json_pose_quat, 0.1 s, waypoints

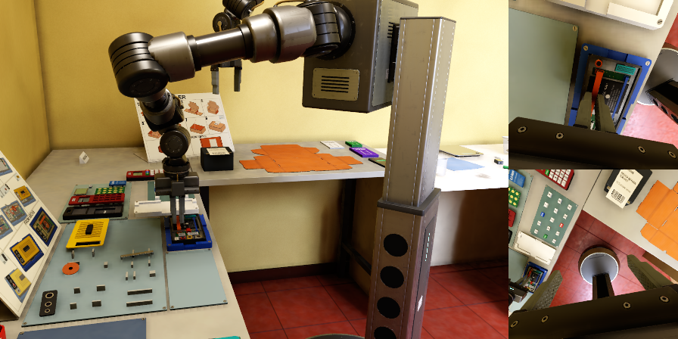R 525 -42 335, 0 0 -100, 0 -100 0, 110. L 388 362 33, 0 0 -100, -70 -72 0, 8. Base. Camera -372 1175 476, 52 -81 -27, -84 -54 2
{"right": {"position": [0.525, -0.042, 0.335], "rotation": [0.001, 1.000, 0.000, 0.000], "gripper": 0.110}, "left": {"position": [0.388, 0.362, 0.033], "rotation": [0.001, -0.927, 0.376, -0.002], "gripper": 0.008}, "base": [0.000, 0.000, 0.000]}

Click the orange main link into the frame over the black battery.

{"right": {"position": [0.525, -0.043, 0.335]}, "left": {"position": [0.388, 0.362, 0.032], "gripper": 0.000}}
